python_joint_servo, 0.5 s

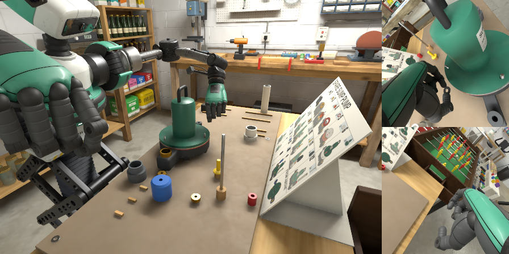R joints 106 69 -58 96 82 -91 20, 538 -359 1126, 0 0 -100, 100 7 0, 25, tips 16 19 106, 16 74 108, 6 43 74, -10 40 66, -21 39 60. L joints 119 66 -110 101 124 -59 -49, 508 219 920, 0 1 -100, -27 96 1, 4, tips 18 -33 107, 19 -60 108, 7 -44 64, -10 -43 57, -22 -41 52. Torso joints 189. Base. Camera 753 -484 1254, -38 82 -43, 91 41 -3
right.servo_j([1.847, 1.213, -1.019, 1.682, 1.424, -1.593, 0.356])
right.gripper.move(0.025)
right.move_thumb(0.016, 0.019, 0.106)
right.move_index(0.016, 0.074, 0.108)
right.move_middle(0.006, 0.043, 0.074)
right.move_ring(-0.010, 0.040, 0.066)
right.move_little(-0.021, 0.039, 0.060)
left.servo_j([2.084, 1.157, -1.916, 1.763, 2.158, -1.037, -0.862])
left.gripper.move(0.004)
left.move_thumb(0.018, -0.033, 0.107)
left.move_index(0.019, -0.060, 0.108)
left.move_middle(0.007, -0.044, 0.064)
left.move_ring(-0.010, -0.043, 0.057)
left.move_little(-0.022, -0.041, 0.052)
torso.move(0.189)
base.move(0.000, 0.000, 0.000)

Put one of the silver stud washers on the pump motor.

right.servo_j([1.845, 1.215, -1.020, 1.686, 1.425, -1.592, 0.358])
right.move_thumb(0.016, 0.020, 0.106)
right.move_index(0.016, 0.075, 0.108)
left.servo_j([1.993, 0.880, -1.859, 1.597, 2.292, -1.130, -1.134])
left.gripper.move(0.000)
left.move_thumb(0.018, -0.036, 0.105)
left.move_index(0.019, -0.055, 0.106)
torso.move(0.190)
